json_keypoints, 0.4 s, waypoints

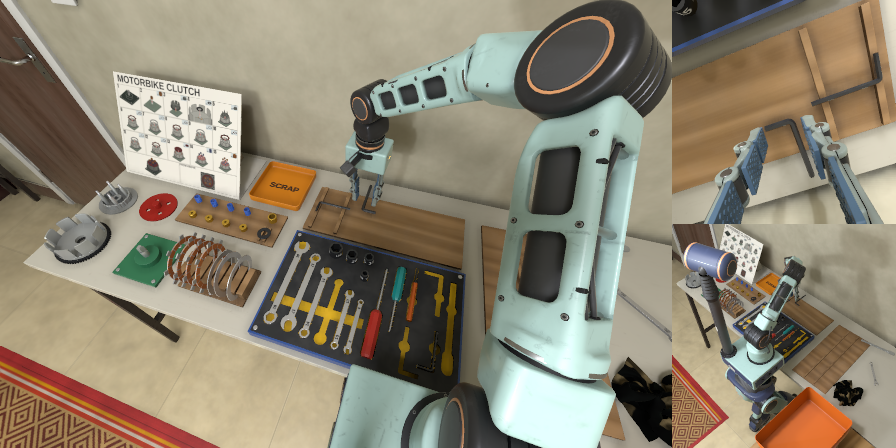R 535 241 91, 6 -1 -100, 10 99 -1, 42. Base. Camera -9 156 680, 58 18 -80, 30 -96 0
{"arm": {"points": [527.9, 242.5, 211.2, 532.2, 210.2, 91.7, 538.4, 271.8, 91.2]}, "base": [0.0, 0.0, 0.000]}

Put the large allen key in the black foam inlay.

{"arm": {"points": [586.3, 248.8, 207.4, 586.1, 217.6, 87.5, 587.1, 279.6, 87.4]}, "base": [-0.2, 0.0, 0.000]}
